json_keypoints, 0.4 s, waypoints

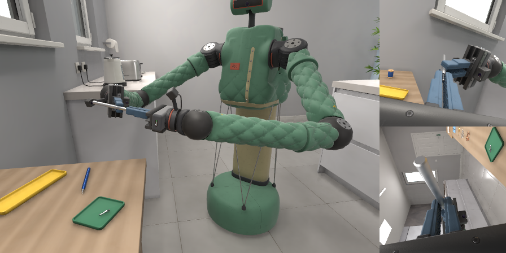R 950 -65 195, 49 87 -3, 13 -10 -99, 8. L 942 -18 189, 35 -93 14, -94 -35 0, 5. Camera 1354 505 348, -77 -56 -31, -59 81 -1
{"right": {"points": [892.0, -169.9, 198.0, 948.6, -63.7, 209.0, 952.2, -66.5, 180.9]}, "left": {"points": [900.0, 93.1, 171.8, 930.5, -22.4, 188.6, 953.5, -13.7, 188.6]}}

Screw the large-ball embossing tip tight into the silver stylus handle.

{"right": {"points": [891.9, -170.2, 198.1, 949.1, -64.5, 204.8, 951.6, -66.5, 185.1]}, "left": {"points": [899.7, 93.0, 172.5, 936.7, -21.2, 181.5, 947.6, -14.7, 197.0]}}
